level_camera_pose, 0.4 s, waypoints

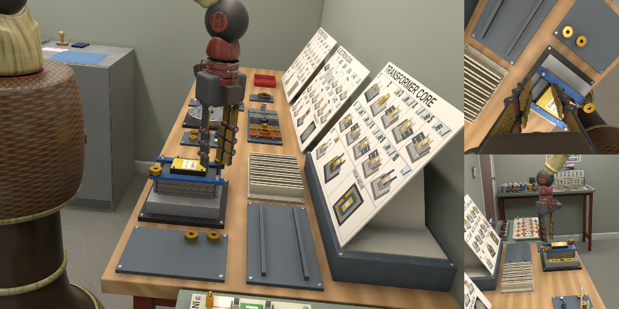R -4 376 829, -1 100 0, -80 -1 -61, 37. Base. Camera 498, 4 41 91, 100 -9 0
R499594457499600500420499439037 B500500500

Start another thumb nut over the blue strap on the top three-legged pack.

R496595447499600500492500400037
